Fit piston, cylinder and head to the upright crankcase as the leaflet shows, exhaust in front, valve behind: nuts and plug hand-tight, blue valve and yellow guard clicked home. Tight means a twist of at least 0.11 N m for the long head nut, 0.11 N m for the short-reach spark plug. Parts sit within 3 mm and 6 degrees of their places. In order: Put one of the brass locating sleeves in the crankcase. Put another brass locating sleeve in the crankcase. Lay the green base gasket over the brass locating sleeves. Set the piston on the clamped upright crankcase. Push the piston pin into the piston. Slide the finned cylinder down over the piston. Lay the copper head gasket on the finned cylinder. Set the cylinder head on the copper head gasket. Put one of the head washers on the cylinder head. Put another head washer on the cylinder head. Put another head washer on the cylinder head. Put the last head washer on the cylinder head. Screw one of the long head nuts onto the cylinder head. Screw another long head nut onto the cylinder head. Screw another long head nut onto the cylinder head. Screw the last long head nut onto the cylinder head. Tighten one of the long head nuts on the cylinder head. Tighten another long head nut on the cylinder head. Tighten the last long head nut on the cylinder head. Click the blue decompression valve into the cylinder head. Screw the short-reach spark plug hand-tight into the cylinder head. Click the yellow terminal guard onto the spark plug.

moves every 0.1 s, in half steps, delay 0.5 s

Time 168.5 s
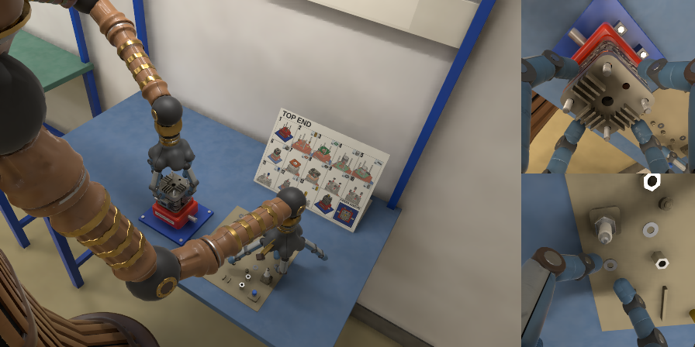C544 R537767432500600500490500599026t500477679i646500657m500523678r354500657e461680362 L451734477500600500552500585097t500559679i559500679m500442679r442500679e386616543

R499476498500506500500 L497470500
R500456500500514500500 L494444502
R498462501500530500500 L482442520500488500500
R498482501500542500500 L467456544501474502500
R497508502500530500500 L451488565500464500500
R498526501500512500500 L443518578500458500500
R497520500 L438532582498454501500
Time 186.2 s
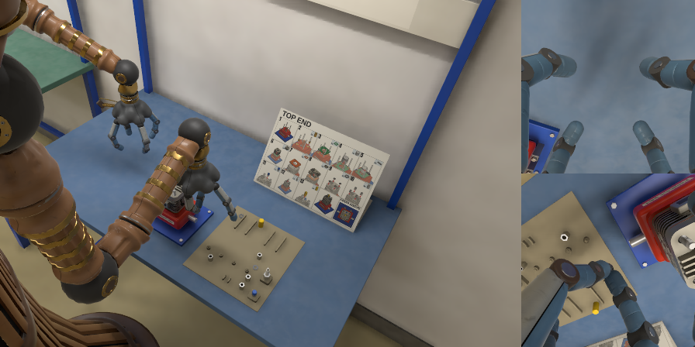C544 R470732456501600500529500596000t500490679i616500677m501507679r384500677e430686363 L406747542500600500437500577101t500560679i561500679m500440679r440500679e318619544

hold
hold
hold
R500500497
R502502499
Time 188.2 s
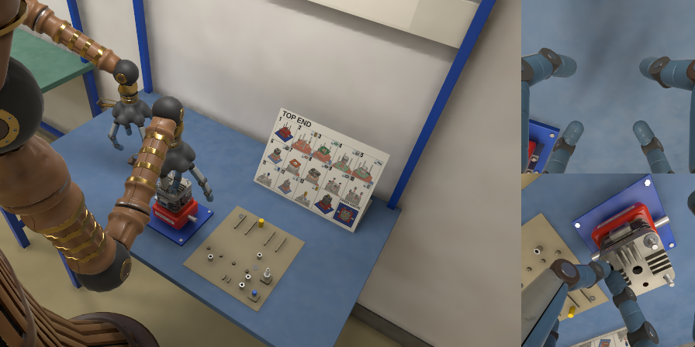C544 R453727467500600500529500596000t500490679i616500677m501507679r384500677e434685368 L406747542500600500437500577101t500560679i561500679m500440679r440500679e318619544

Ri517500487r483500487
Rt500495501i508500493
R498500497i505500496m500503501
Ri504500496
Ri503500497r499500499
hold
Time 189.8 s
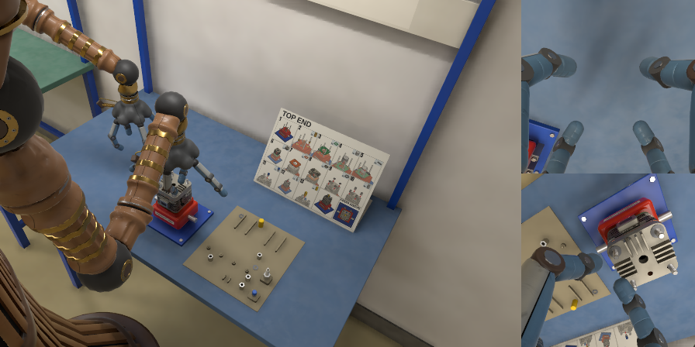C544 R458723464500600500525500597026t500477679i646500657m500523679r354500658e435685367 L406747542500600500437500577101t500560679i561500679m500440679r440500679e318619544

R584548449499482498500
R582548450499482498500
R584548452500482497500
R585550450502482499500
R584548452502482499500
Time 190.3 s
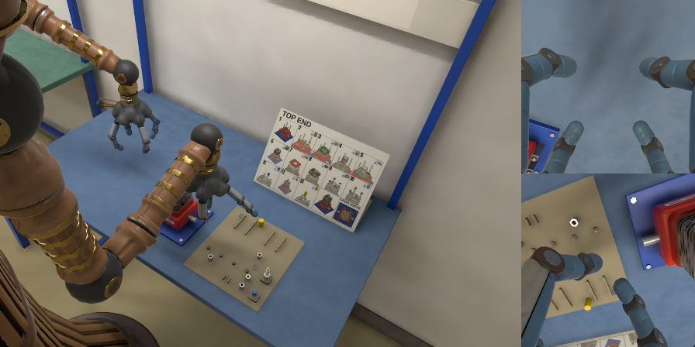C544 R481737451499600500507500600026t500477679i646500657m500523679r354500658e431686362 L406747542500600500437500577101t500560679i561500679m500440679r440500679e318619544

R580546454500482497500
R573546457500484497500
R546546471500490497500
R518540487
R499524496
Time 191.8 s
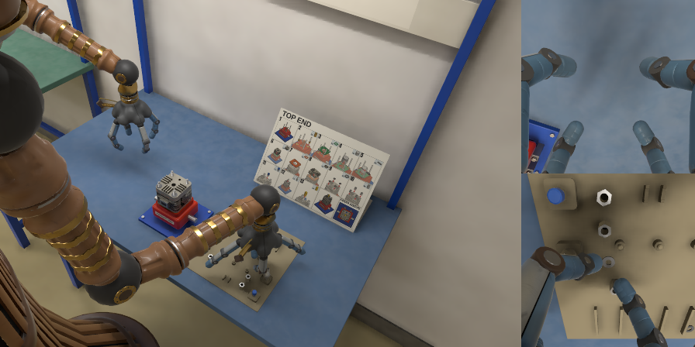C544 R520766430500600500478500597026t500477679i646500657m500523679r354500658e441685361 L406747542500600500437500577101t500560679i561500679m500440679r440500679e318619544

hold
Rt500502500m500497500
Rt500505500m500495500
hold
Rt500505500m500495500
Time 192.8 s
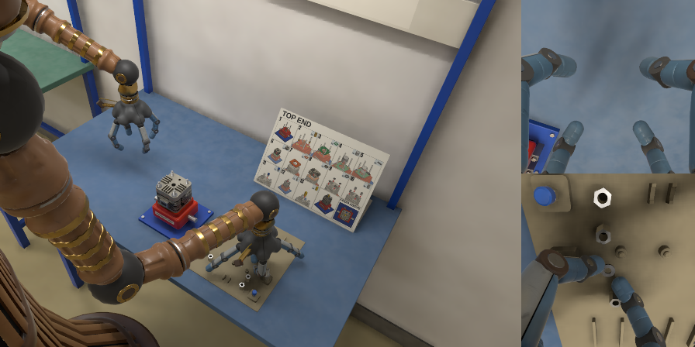C544 R520771431500600500478500597018t500481679i646500657m500519679r354500658e442685362 L406747542500600500437500577101t500560679i561500679m500440679r440500679e318619544

Rt500505500m500495500
Rt500501499m500498499
Rt500504498i498500502m500493497r502500502
Rt500508496i493500506m500488494r507500506
Rt500510495m500487492
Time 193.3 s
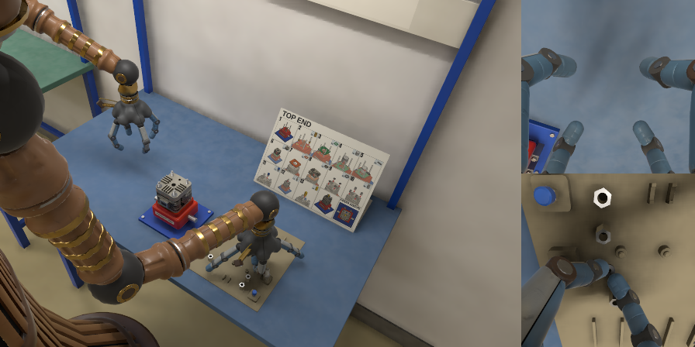C544 R520771431500600500478500597004t500489679i646500657m500512679r354500658e442685362 L406747542500600500437500577101t500560679i561500679m500440679r440500679e318619544

Ri492500506m500487492r508500506
Ri492500506r508500506
Ri492500506r508500506
Rt500509495i492500505r508500505
Ri492500505r508500505
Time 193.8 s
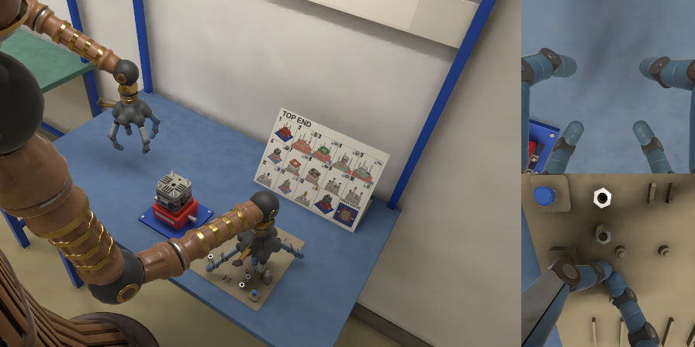C544 R520771431500600500478500597000t500491679i644500659m500508679r356500659e442685362 L406747542500600500437500577101t500560679i561500679m500440679r440500679e318619544

Ri492500505r508500505
Ri492500505r508500505
Ri491500505r508500504
hold
hold
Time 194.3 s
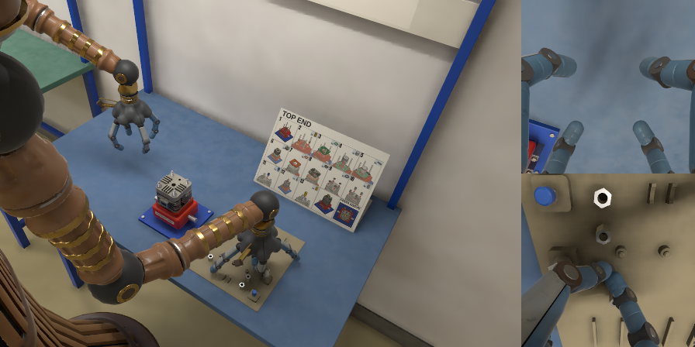C544 R520771431500600500478500597000t500492679i632500668m500509679r368500669e442685362 L406747542500600500437500577101t500560679i561500679m500440679r440500679e318619544

R499478498i497500501r504500502
R494456502
R471444521i497500501r503500501
R443444544
R428444557
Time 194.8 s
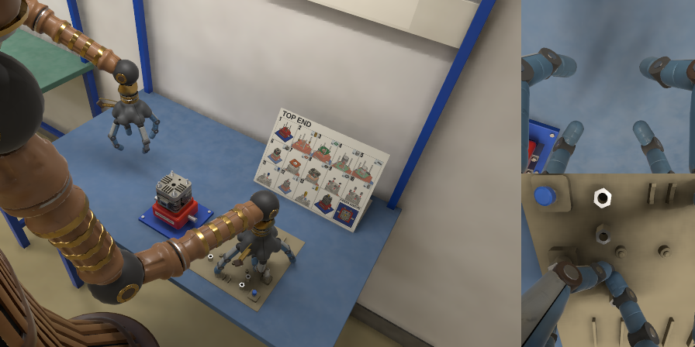C544 R520771431500600500478500597000t500492679i620500676m500509679r381500676e442685362 L406747542500600500437500577101t500560679i561500679m500440679r440500679e318619544

R425444560
R425444560
R426446561
R426446561
R426444559
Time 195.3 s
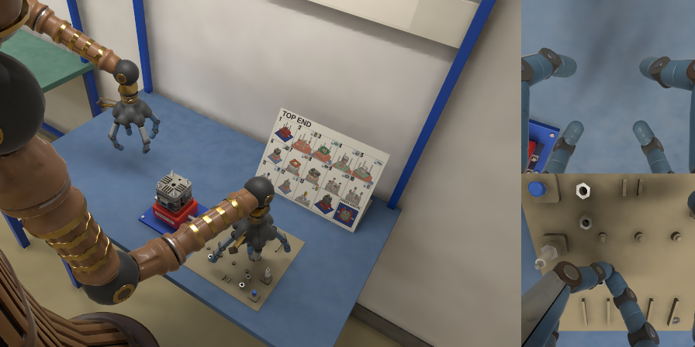C544 R516761434500600500478500597000t500492679i616500677m500509679r385500677e439685362 L406747542500600500437500577101t500560679i561500679m500440679r440500679e318619544

R425444560
R425444560
R425444560
R426446559
R426444559
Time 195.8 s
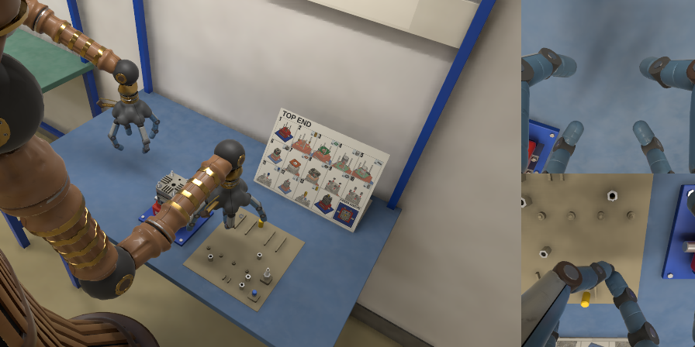C544 R493745453501600500478500597000t500492679i615500677m500509679r385500677e438685365 L406747542500600500437500577101t500560679i561500679m500440679r440500679e318619544

R431450555
R449476539
R471500521
R488506507
hold
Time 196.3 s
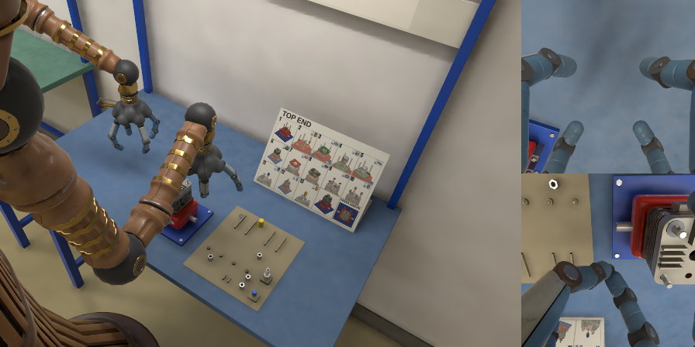C544 R475731468501600500478500597000t500492679i615500677m500509679r385500677e442683373 L406747542500600500437500577101t500560679i561500679m500440679r440500679e318619544

R501500494501498502500
hold
R500500497501500502500
hold
hold
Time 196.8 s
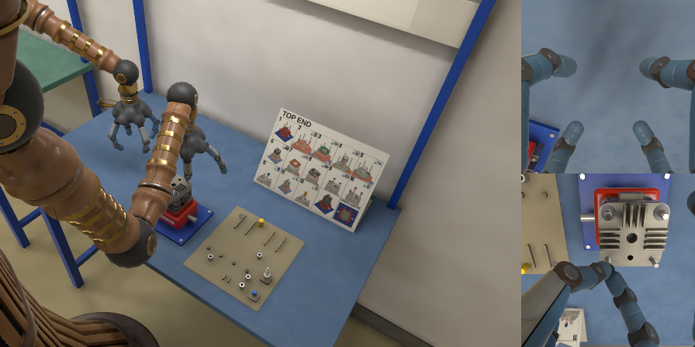C544 R461724480501600500478500597000t500492679i615500677m500509679r385500677e446681380 L406747542500600500437500577101t500560679i561500679m500440679r440500679e318619544

hold
R499500498
R499502498
R498504497
R499504496
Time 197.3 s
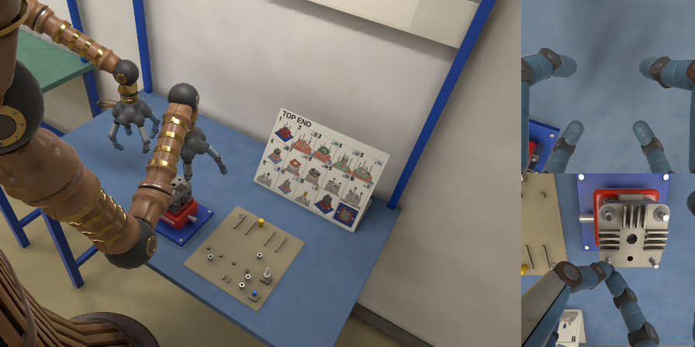C544 R461725480500600500477500597000t500492679i615500677m500509679r385500677e446681380 L406747542500600500437500577101t500560679i561500679m500440679r440500679e318619544

R500504497
R500506497
hold
R500504497
R500504497
hold
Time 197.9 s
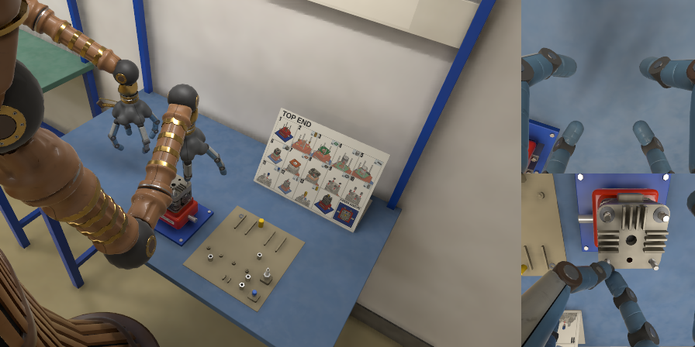C544 R461726480500600500477500597000t500492679i615500677m500509679r385500677e445681379 L406747542500600500437500577101t500560679i561500679m500440679r440500679e318619544

hold
hold
Rt500507495i503500499m500489493r497500499
Rt500498498i515500492m500499497r486500493
Rt500488500i524500486m500510499r481500489
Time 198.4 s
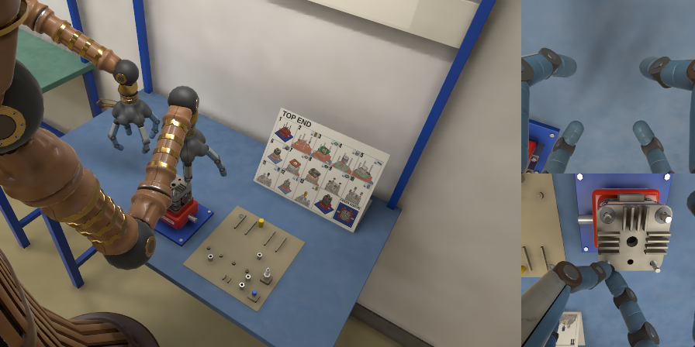C544 R461727480500600500477500597000t500492679i615500677m500509679r385500677e445681379 L406747542500600500437500577101t500560679i561500679m500440679r440500679e318619544

Rt500486501i522500486m500514500r479500487
Rt500488501i516500488r482500487
Rt500495500i509500492r488500491
Rr493500494
hold
hold
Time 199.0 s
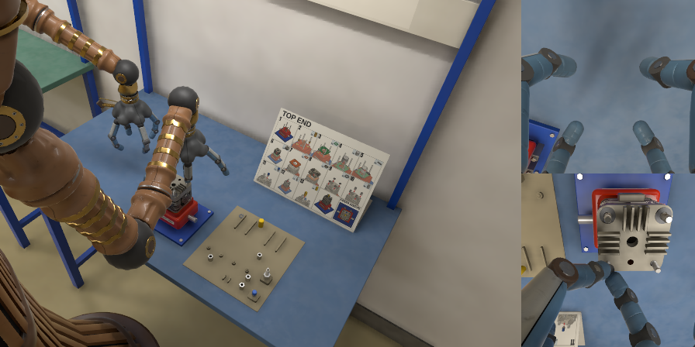C544 R461727480500600500477500597001t500489678i629500671m500509677r373500672e445681379 L406747542500600500437500577101t500560679i561500679m500440679r440500679e318619544

hold
R513486498500506500500
R532476499500516500500
R560492501500530500500
R584514503500542500500
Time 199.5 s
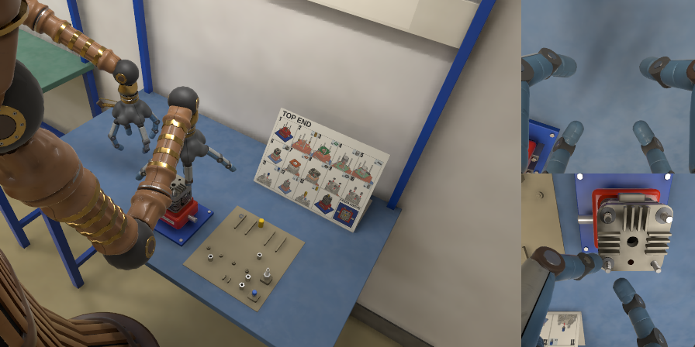C544 R461727480500600500477500597026t500477679i645500658m500523679r355500658e445681379 L406747542500600500437500577101t500560679i561500679m500440679r440500679e318619544

R597522504500548500500
R597522504500548500500e540484518
R594526503502546499500e540482518
R590532501502544499500
R577544501502540499500
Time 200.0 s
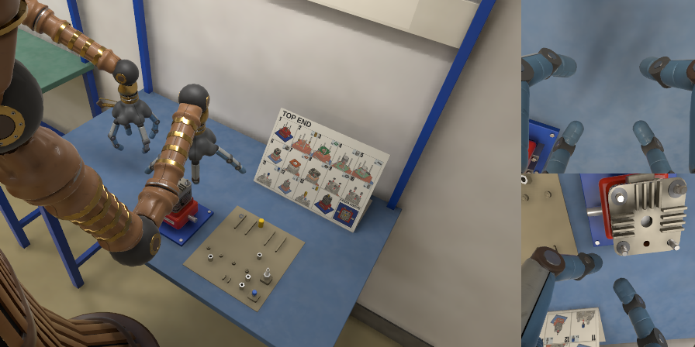C544 R471726481500600500494500600026t500477679i646500657m500523679r354500658e448680381 L406747542500600500437500577101t500560679i561500679m500440679r440500679e318619544

R563552501502532499500
R543556501500522497500
R526556498500514497500
R513556498502508499500
R508558497
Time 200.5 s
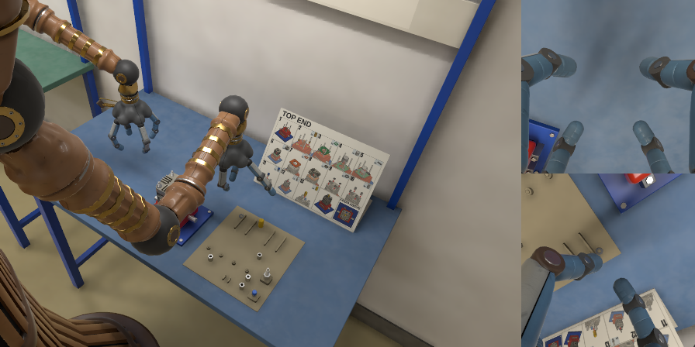C544 R497734482499600500537501593026t500477679i646500657m500523679r354500658e458676385 L406747542500600500437500577101t500560679i561500679m500440679r440500679e318619544

R502560496503500498500
R500558497
R498550497502500499500
R498540497
R499522498
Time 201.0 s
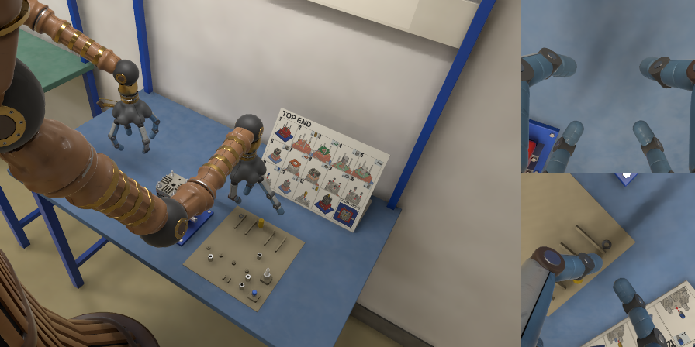C544 R506750483499600499553501585026t500477679i646500657m500523679r354500658e461673389 L406747542500600500437500577101t500560679i561500679m500440679r440500679e318619544

hold
hold
hold
R498500494500504500500
R498504494500506500500
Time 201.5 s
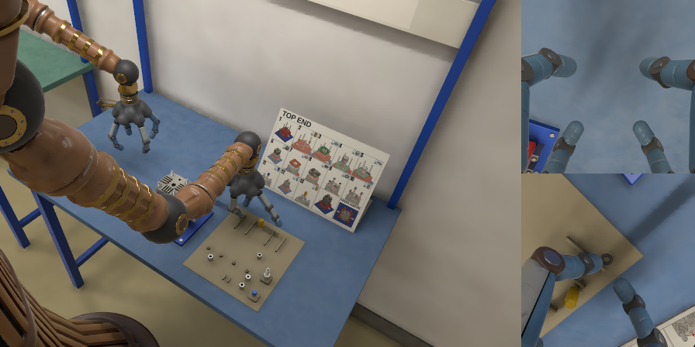C544 R506764483500600500553501585026t500477679i646500657m500523679r354500658e461672391 L406747542500600500437500577101t500560679i561500679m500440679r440500679e318619544

R498510494500506500500
R498514494502506499500
R499522496
R499528496
R500518497500500500500
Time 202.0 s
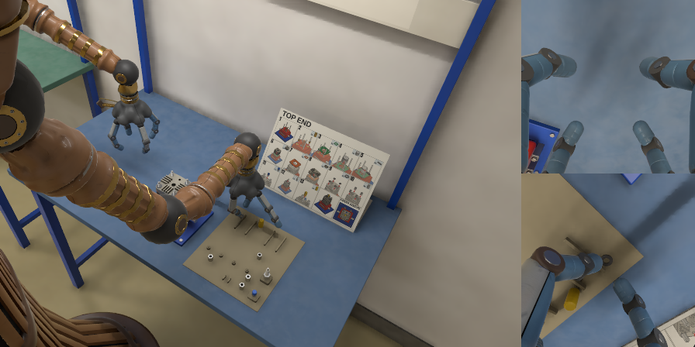C544 R506765483500600500554500584026t500477679i646500657m500523679r354500658e461673391 L406747542500600500437500577101t500560679i561500679m500440679r440500679e318619544

hold
hold
hold
Rt500505500m500495500
hold
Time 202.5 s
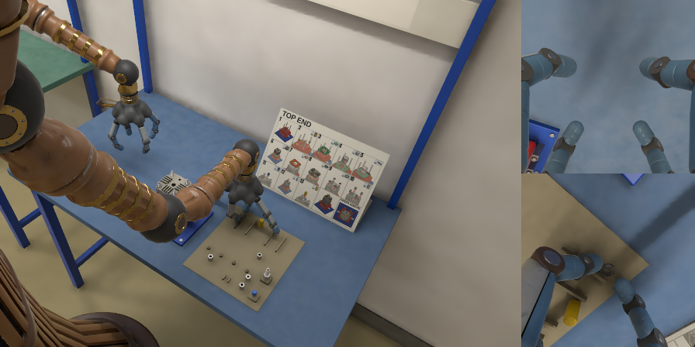C544 R506771482500600500557500582026t500477679i646500657m500523679r354500658e461672391 L406747542500600500437500577101t500560679i561500679m500440679r440500679e318619544

Rt500505500m500495500
Rt500505500m500495500
Rt500505500m500495500
Rt500505500m500495500
Rt500505500m500494500
Rt500505500m500494500
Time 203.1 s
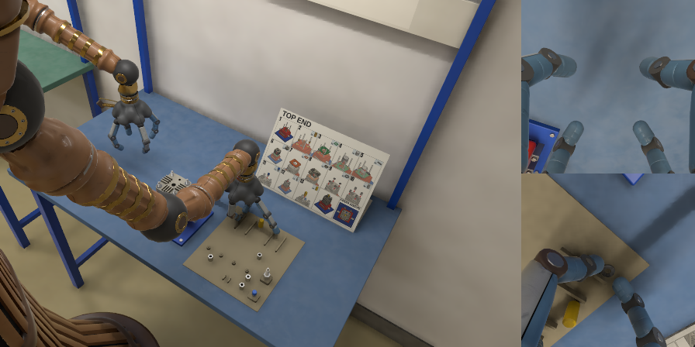C544 R506771482500600500557500582019t500481679i646500657m500520679r354500658e461672392 L406747542500600500437500577101t500560679i561500679m500440679r440500679e318619544

Rt500505500m500494500
R498500497t500501500m500497499
Rt500504498i498500502m500493496r503500502
Rt500508495i494500505m500488493r508500506
R500500497t500510495i492500506m500486492r508500506
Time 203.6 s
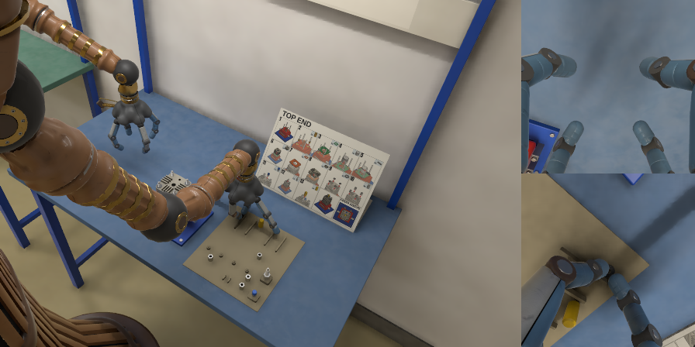C544 R506771482500600500557500582005t500488679i646500657m500513679r354500658e461672392 L406747542500600500437500577101t500560679i561500679m500440679r440500679e318619544

Ri492500506r508500506
Ri492500506r508500506
R500498497i492500505r508500505
Ri492500505r508500505
Ri492500505r508500505
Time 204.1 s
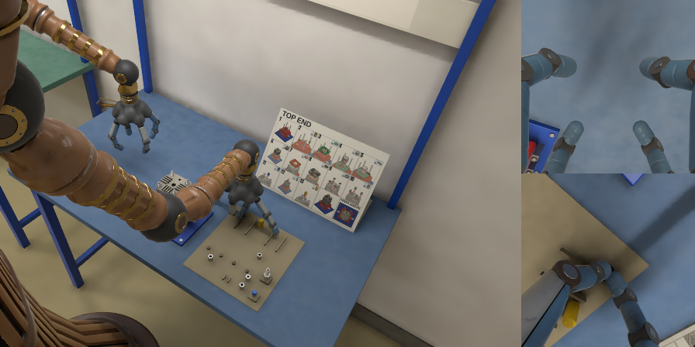C544 R506771482500600500557500582000t500491679i644500659m500509679r358500660e461672392 L406747542500600500437500577101t500560679i561500679m500440679r440500679e318619544

Ri493500504r507500504
Ri493500504r507500504
Ri493500504r507500504
R499486496
R499466496i495500503r506500503
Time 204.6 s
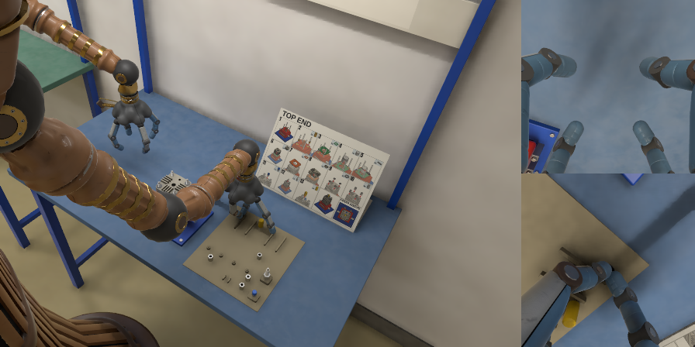C544 R506771482500600500557500582000t500492679i631500668m501509679r370500669e461672392 L406747542500600500437500577101t500560679i561500679m500440679r440500679e318619544

R498442497i495500503
R493418497
R474410499
R450418502
R426430504498498501500
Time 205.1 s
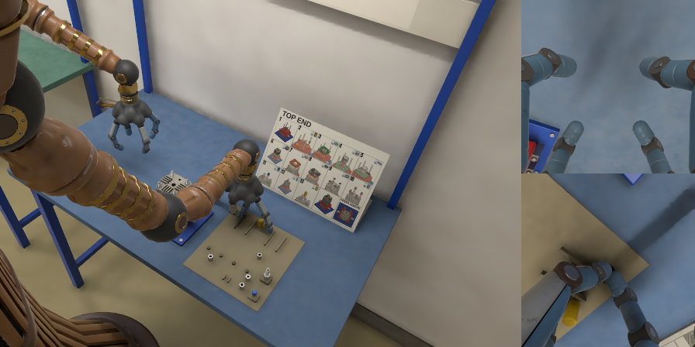C544 R506770482500600500557500582000t500492679i621500674m501509680r380500675e461672391 L406747542500600500437500577101t500560679i561500679m500440679r440500679e318619544

R410440506498496501500
R406446507
R406446507498498501500
R408446505498498501500
R406446507498496501500
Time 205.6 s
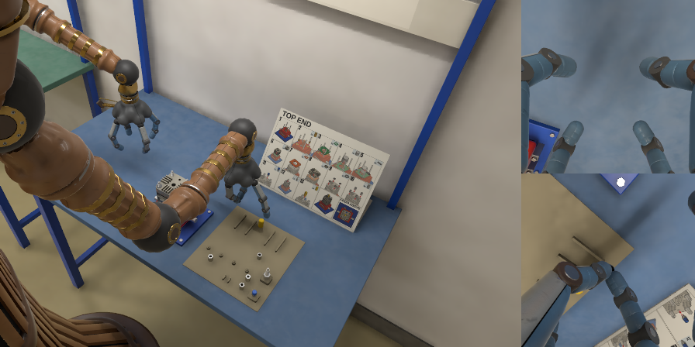C544 R501749483501600501557499582000t500492679i616500677m501509680r384500676e457676387 L406747542500600500437500577101t500560679i561500679m500440679r440500679e318619544

R406446507
R406446507498498501500
R410454506498498501500
R416464504
R437488501500498503500
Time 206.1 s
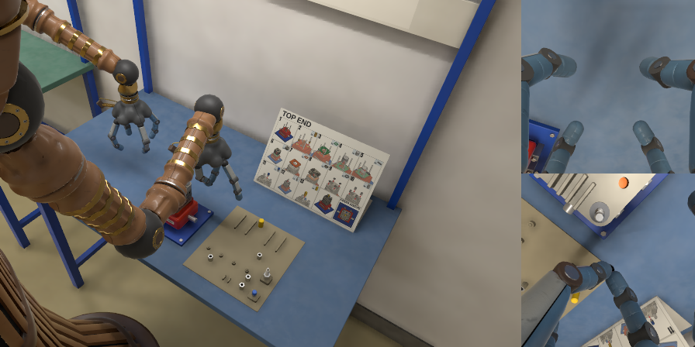C544 R479735485501600501555499583000t500492679i616500677m501509680r384500676e448679385 L406747542500600500437500577101t500560679i561500679m500440679r440500679e318619544

R468518501
R492530499
hold
hold
hold
